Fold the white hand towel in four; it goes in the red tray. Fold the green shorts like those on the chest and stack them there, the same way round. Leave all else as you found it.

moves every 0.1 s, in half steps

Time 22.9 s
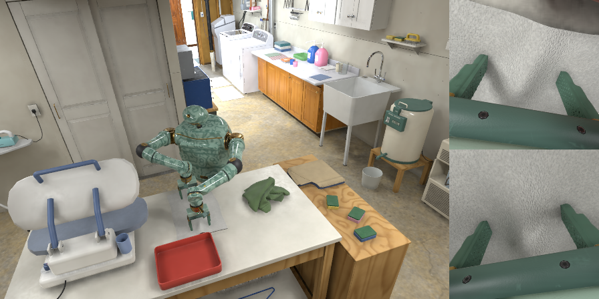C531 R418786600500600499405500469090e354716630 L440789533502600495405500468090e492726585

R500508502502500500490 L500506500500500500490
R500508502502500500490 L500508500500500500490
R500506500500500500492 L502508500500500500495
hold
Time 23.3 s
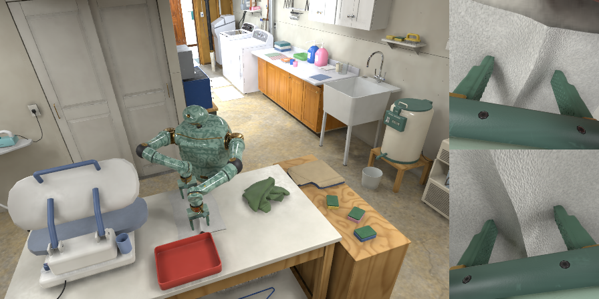C531 R418786600500600500405500469074e354716630 L440789534502600495405500468075e492726585

hold
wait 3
R498506500502500500490 L500508500500500500490
R498506500502500500490 L500508500500500500490
R500508500500500500490 L500508500500500500490
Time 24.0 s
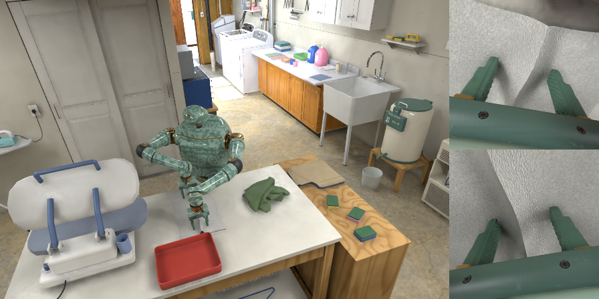C531 R418786600500600500405500468064e354716630 L440789534502600495405500468065e492726585

R500508502500500500495 L500508500500500500494
R500506502
hold
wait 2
R500506500500500500490 L500508500500500500490
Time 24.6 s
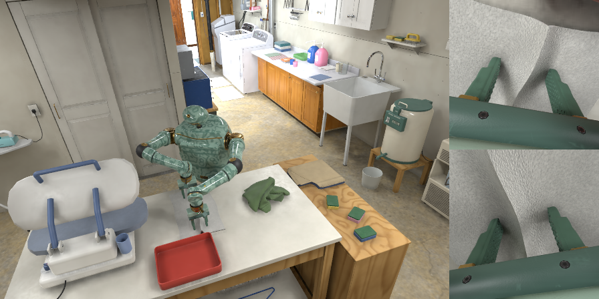C531 R418786600500600500405500468059e354716630 L440789534502600495405500468059e492726585

R498506500500500500490 L500508500500500500490
R498508500502500500495 L500508500500500500495
hold
R500506502
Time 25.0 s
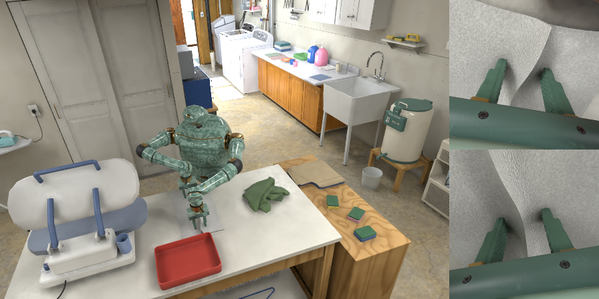C531 R418786600500600500405500469045e354716630 L440789534502600495405500468045e492726585

hold
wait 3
R500506500500500500490 L502508500500500500490
R500506500500500500490 L502508500500500500490
R500508502500500500493 L500506500500500500493
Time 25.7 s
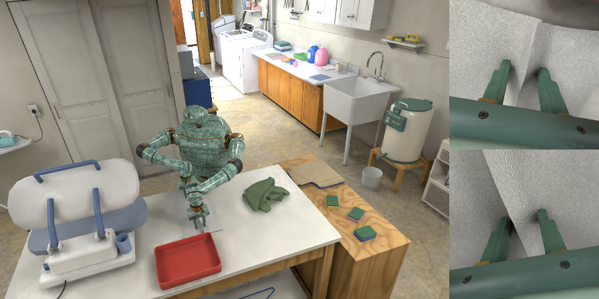C531 R418786600500600500405500469035e354716630 L440789534502600495405500468035e492726585

L500508500
R498506500
hold
hold
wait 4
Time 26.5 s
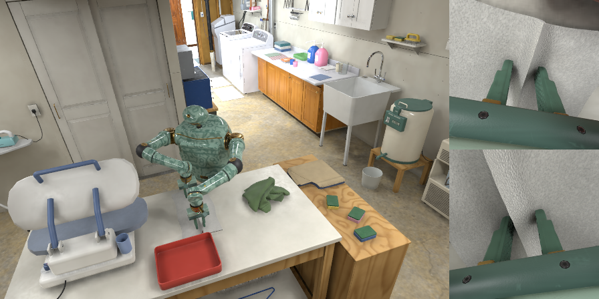C531 R418786600501600499405500469030e354716630 L440789534502600495405500468030e492726585

R500506502502500500490 L500508500500500500490
R500506502502500500490 L500508500500500500490
R500508500500500500493 L500508500500500500493
hold
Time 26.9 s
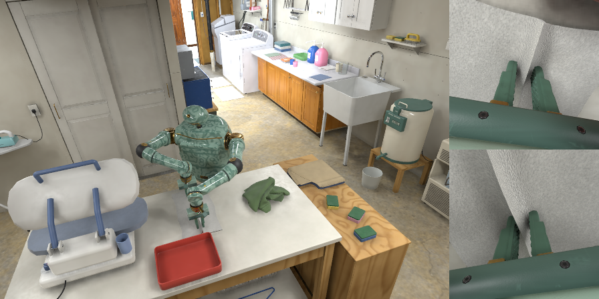C531 R418786600501600500405500469014e354716630 L440789534502600494405500468014e492725585

R500506500
hold
R500500500 L500500500
hold
hold
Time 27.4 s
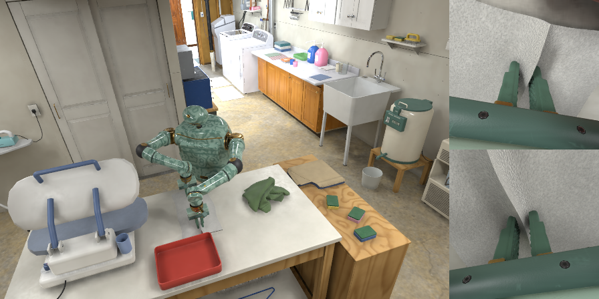C531 R418786600500600500405500469014e354716630 L440789533502600495405500468014e492725585

hold
R500502500
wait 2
R500502500500500500493 L500502500500500500493
R500504500500500500493 L500504500500500500493
